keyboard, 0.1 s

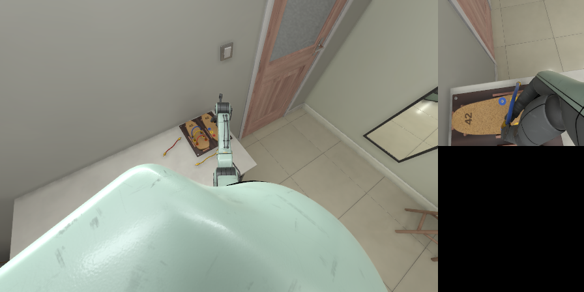R -33 768 636, -64 67 38, 74 66 9, 0, tips 18 43 149, 21 70 151, 8 54 76, -14 51 68. Base. Head 43 60. Camera 1721, 0 87 50, 100 0 0

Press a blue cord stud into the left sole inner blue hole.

> a9 f13 w2 k1 l5
